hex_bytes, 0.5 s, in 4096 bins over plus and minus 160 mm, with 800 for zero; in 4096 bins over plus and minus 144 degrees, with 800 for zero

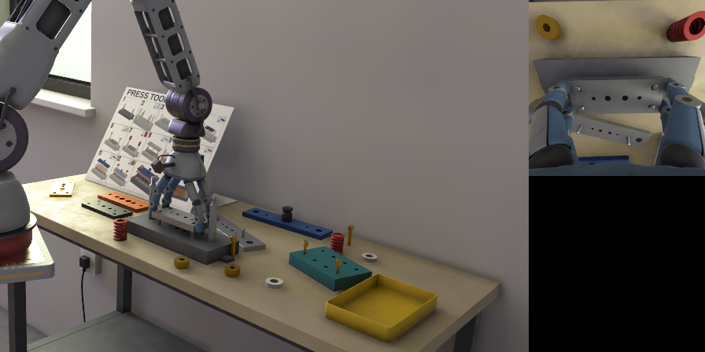R -149 447 1328, -1 100 -2, -79 0 62, 126, tips 18 -72 147, 18 71 147, -18 71 147, -18 -72 147. Camera 1308, 2 25 97, 100 -8 0

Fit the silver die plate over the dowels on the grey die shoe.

7FE8008C98008008001B3800800800800800800800800800800800800
